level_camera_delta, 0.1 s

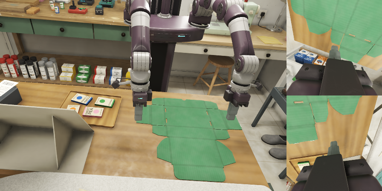R 19 554 561, 2 98 -20, 7 -20 -98, 0. L 398 554 588, 1 98 -20, -7 20 98, 0. Base. Camera 1473, 4 62 78, 100 -7 0

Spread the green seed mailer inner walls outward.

R500501499500500500500 L500501499 B491552474
